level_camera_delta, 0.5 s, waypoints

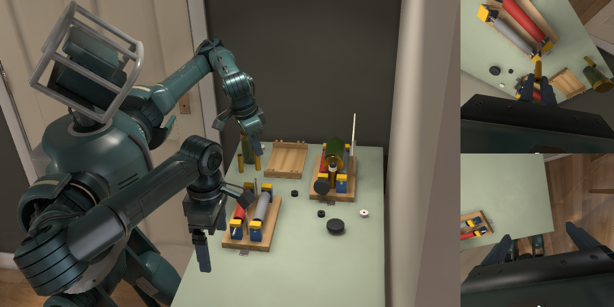R -96 687 762, 0 100 -1, -23 -1 -97, 110. L 6 755 1213, 19 98 7, -28 -1 96, 14. Base. Camera 957, -5 53 85, 100 9 0

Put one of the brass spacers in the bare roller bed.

R500500500 L491511491499500501486 B500500500
